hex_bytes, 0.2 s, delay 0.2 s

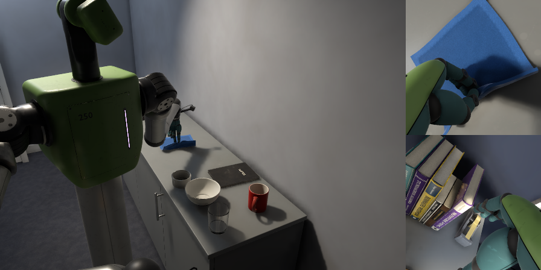R -51 655 272, 0 100 0, 39 0 -92, 96, tips 15 -12 123, 21 106 124, 4 106 125, -13 107 122, -28 104 102. L -134 775 1495, 13 86 -49, 23 -51 -83, 0, tips 21 -61 114, 22 -72 128, 4 -78 125, -10 -34 63, -20 -35 59. Camera 1552, 0 44 90, 100 0 0

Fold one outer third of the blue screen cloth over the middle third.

8008008008008008000008008008008008008008008008008008008008008008007FC6FC79E809809804FFF800800800800800800800800800800800800800800800
